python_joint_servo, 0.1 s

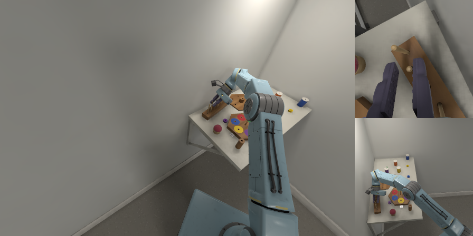R joints -14 65 6 46 -5 112 22, 640 288 102, -48 47 -74, 71 70 -1, 19. Torso joints 522. Base. Camera 10 218 656, 59 28 -76, 43 -90 0
arm.servo_j([-0.248, 1.131, 0.105, 0.800, -0.089, 1.947, 0.380])
arm.gripper.move(0.019)
torso.move(0.522)
base.move(0.000, 0.000, 0.000)

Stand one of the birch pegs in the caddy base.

arm.servo_j([-0.248, 1.130, 0.105, 0.805, -0.086, 1.940, 0.381])
